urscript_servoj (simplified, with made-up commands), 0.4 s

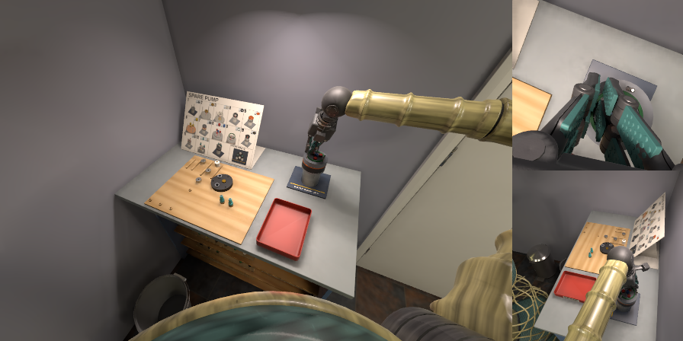R joints 123 69 58 118 -95 -71 80, 702 -377 1062, 35 0 -94, -48 -86 -18, 8. Torso joints 669. Base. Head -13 43. Camera 131 -20 1523, 71 -16 -68, -23 -97 0
servoj([2.1510, 1.1989, 1.0198, 2.0638, -1.6604, -1.2313, 1.3981])
rq_move(237)
set_torso([0.669])
set_base([0.000, 0.000, 0.0000])
set_head([-0.2273, 0.7485])

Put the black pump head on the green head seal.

servoj([2.1705, 1.1897, 1.0344, 2.0603, -1.6350, -1.2550, 1.3970])
rq_move(235)
set_base([0.000, 0.000, -0.0003])
